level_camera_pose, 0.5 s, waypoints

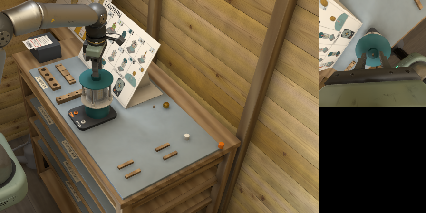R -156 874 1169, 0 100 0, -14 0 -99, 39. Camera 1100, 5 66 75, 100 -8 0
R461718542500600500486500401039

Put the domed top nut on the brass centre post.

R490718549500600500540500408039
